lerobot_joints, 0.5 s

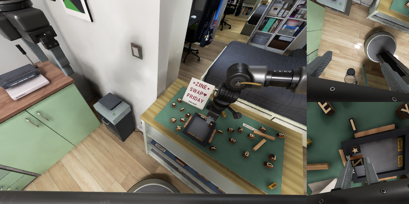R joints 92 42 -109 108 -72 -4 102, 479 -301 65, 0 0 -100, -80 59 0, 25. L joints 156 33 -125 115 -75 50 131, 410 270 449, 0 0 -100, -52 -86 0, 110. Torso joints 685. Camera 127 1 631, 64 1 -77, 1 -100 0
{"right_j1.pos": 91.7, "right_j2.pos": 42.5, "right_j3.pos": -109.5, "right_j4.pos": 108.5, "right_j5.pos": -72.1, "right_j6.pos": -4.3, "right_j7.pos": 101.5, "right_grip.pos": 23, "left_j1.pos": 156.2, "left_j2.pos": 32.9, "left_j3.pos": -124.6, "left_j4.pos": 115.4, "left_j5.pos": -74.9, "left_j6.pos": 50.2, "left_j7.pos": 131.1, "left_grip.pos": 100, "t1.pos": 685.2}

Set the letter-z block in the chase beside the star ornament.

{"right_j1.pos": 90.5, "right_j2.pos": 42.3, "right_j3.pos": -109.6, "right_j4.pos": 107.6, "right_j5.pos": -71.3, "right_j6.pos": -5.2, "right_j7.pos": 101.3, "right_grip.pos": 12, "left_j1.pos": 156.2, "left_j2.pos": 32.9, "left_j3.pos": -124.6, "left_j4.pos": 115.3, "left_j5.pos": -74.9, "left_j6.pos": 50.3, "left_j7.pos": 131.0, "left_grip.pos": 100, "t1.pos": 685.2}
